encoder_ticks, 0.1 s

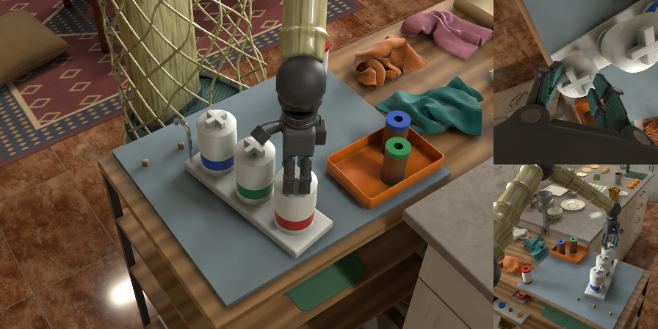R joints 108 3 -43 77 54 -52 87, 799 -588 983, -1 1 -100, -57 82 1, 57. Torso joints 817. Camera 1242 -1319 1940, -41 53 -74, 81 59 -2
3273,2079,1563,2920,2662,1456,3033,57,817

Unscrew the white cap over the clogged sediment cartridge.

3270,2081,1565,2917,2662,1458,3032,35,817
